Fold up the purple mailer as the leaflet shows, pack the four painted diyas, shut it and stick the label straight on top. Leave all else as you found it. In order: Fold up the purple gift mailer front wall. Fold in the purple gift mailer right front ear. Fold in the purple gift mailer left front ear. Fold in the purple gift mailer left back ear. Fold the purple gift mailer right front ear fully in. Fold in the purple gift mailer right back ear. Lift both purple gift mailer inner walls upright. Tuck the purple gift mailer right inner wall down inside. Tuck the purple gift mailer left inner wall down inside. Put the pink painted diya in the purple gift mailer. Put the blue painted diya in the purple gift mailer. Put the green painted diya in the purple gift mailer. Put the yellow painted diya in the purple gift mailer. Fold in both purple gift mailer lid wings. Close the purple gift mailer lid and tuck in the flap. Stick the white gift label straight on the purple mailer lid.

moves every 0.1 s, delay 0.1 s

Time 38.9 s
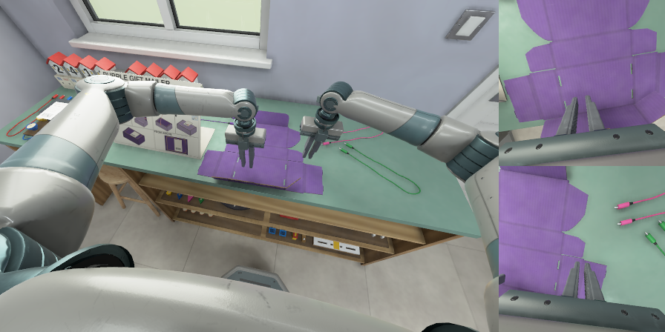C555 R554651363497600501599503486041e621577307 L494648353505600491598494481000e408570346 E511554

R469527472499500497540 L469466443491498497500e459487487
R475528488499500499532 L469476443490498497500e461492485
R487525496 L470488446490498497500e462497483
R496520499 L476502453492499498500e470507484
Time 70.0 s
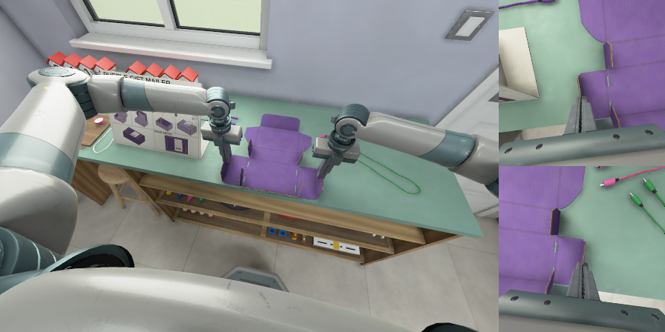C555 R565652345500600500598500480002e634577296 L476652363500600500598500480002e396564342 E511554

R497488499 L503488499
R494477500 L506476498
R488467502 L512466496
R480463504 L519463494e514480508
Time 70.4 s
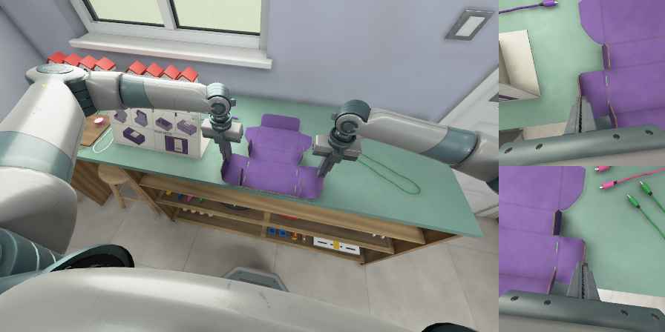C555 R565647345501600500598499480002e634575296 L477647363500600500598500480002e396562342 E511554

R473466505 L527467493
R468471506 L531471492
R468480506 L532480492
R469486506 L530486492
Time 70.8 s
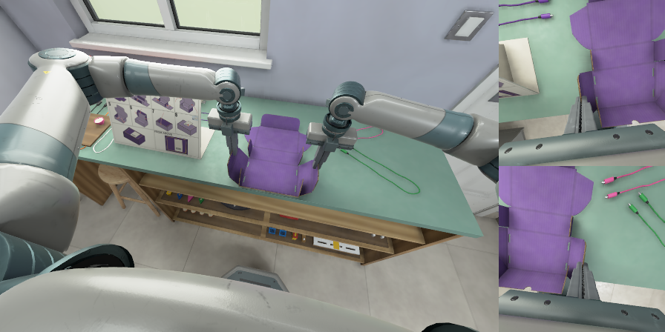C555 R555636347502600500598498480002e627570304 L486636361499600500598501480002e404555346 E511554

R479493504 L521493495
R491498501 L509497497
R510505497e510500492 L489504501
R526511494 L473511504
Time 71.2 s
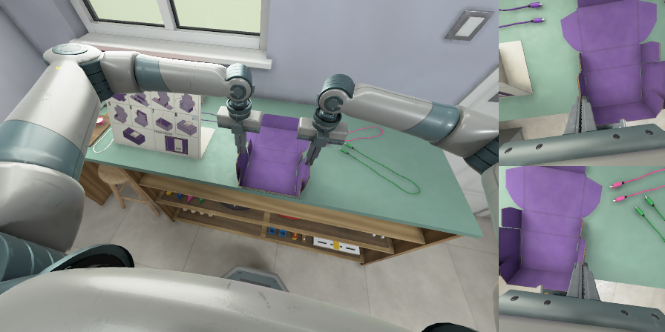C555 R550634348501600500598499480002e624569307 L491634360500600500598500480002e408555348 E511554

R535521492 L464521506
R533527492 L466527505
R522523495 L477523503
R511513497
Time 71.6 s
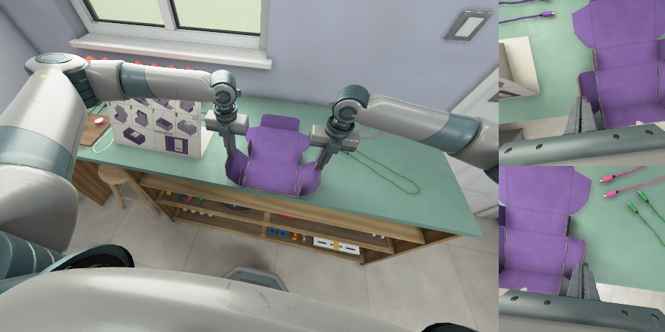C555 R561641346501600500598499480002e631571301 L480641362500600500598500480002e399558345 E511554

hold
hold
R500500499500500500500
R500500499500500500540 L500500499500500500540
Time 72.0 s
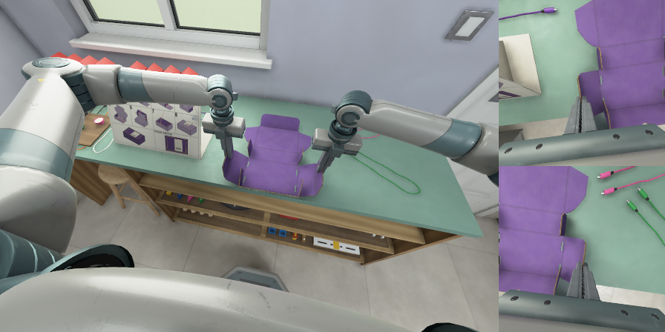C555 R563643346500600500598500480002e633572298 L478643362500600500598500480002e397560343 E511554

R500500499500500500540 L500500499500500500540
R500499499500500500531 L500500499500500500525
hold
R500495499 L499495499
